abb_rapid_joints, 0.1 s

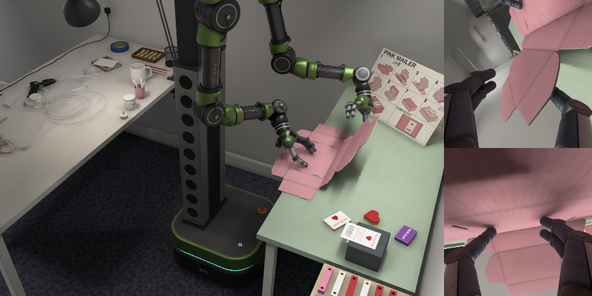R joints -60 -12 89 -56 -93 -5, 400 -27 822, 78 8 -62, -3 99 9, 72, tips 0 -45 145, 12 44 147, -12 44 147. L joints 14 7 82 47 -76 -128, 542 122 944, 4 -98 -21, 58 19 -80, 74, tips 0 46 146, 12 -45 147, -12 -45 147. Torso joints 714. Base. Camera 803 -1580 2052, -37 71 -60, 89 46 0
T_ROB_R: MoveAbsJ [-59.6,-12.0,88.9,-55.6,-93.2,-4.9], vmax, fine, tool0;
T_ROB_R: g_MoveTo 72.5;
T_ROB_R: Set_thumb [0.0,-45.4,145.4];
T_ROB_R: Set_index [11.5,44.2,146.8];
T_ROB_R: Set_middle [-11.5,44.2,146.5];
T_ROB_L: MoveAbsJ [14.3,7.2,82.1,46.5,-76.3,-128.3], vmax, fine, tool0;
T_ROB_L: g_MoveTo 73.8;
T_ROB_L: Set_thumb [0.0,46.3,145.7];
T_ROB_L: Set_index [11.5,-44.6,146.9];
T_ROB_L: Set_middle [-11.5,-44.6,146.9];
Set_torso [713.7];
Set_base [0.0,0.0,0.0];

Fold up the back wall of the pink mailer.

T_ROB_R: MoveAbsJ [-58.9,-12.0,88.2,-55.1,-91.8,-4.8], vmax, fine, tool0;
T_ROB_R: g_MoveTo 72.7;
T_ROB_R: Set_thumb [0.0,-45.8,145.8];
T_ROB_R: Set_index [11.5,43.6,147.3];
T_ROB_R: Set_middle [-11.5,44.5,146.5];
T_ROB_L: MoveAbsJ [16.7,0.1,93.6,47.2,-83.2,-126.6], vmax, fine, tool0;
T_ROB_L: g_MoveTo 70.1;
T_ROB_L: Set_thumb [0.0,43.2,145.8];
Set_base [0.1,-0.1,0.0];
